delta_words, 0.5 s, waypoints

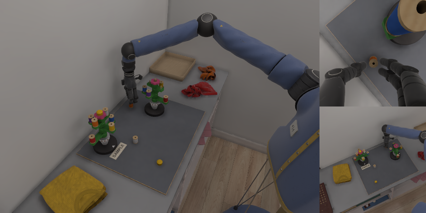R -149 915 1142, 1 100 -1, 45 -1 -89, 31, tips 0 -28 176, 15 27 178, -15 26 178. Base. Camera 987, 3 65 76, 100 -4 0

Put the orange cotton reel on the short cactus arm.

R down 31 close 1t500500500i500499500m500500500 B500500500
